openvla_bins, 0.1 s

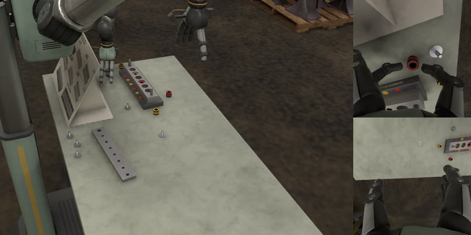R 57 -234 1295, -6 80 60, -41 -57 71, 126, tips 0 -75 145, 23 74 147, 0 74 147, -23 74 147. L -334 -223 1900, -6 79 61, -2 -61 79, 37, tips 0 28 129, 23 -103 129, 0 -26 130, -23 -102 129. Base. Camera 1008, 6 -80 -60

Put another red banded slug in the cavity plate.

128 128 128 128 128 128 255 128 128 128 128 128 128 128 128 128 128 128 128 128 128 128 128 128 128 74 128 128 128 128 128 128 128 128 128 128 128 128 128 128 128
